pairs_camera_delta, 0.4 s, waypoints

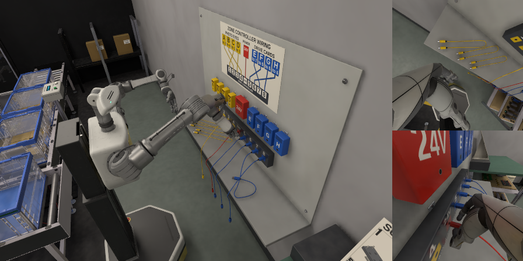R 241 15 1479, 55 47 69, 36 61 -71, 11, tips 17 31 122, 18 70 124, 7 47 80, -11 44 71. L -165 -174 1689, 15 85 -51, -33 -44 -84, 104, tips 9 10 133, 25 -112 135, 6 -113 135, -11 -113 131. Base. Camera 1856, -10 -79 -60

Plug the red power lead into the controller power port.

R: position x=-3 y=+3 z=+0 rotation rx=+0.5 ry=+0.3 rz=-1.4 grip=+1 thumb thumb_x=+0 thumb_y=+0 thumb_z=+0 index index_x=+0 index_y=+0 index_z=+0 middle middle_x=+0 middle_y=+0 middle_z=+1 ring ring_x=+0 ring_y=+0 ring_z=+0 | L: position x=+0 y=+0 z=+0 index index_x=+0 index_y=+0 index_z=+0 middle middle_x=+0 middle_y=+0 middle_z=+0 | base forward=+0 left=+0 turn_left=+0.0
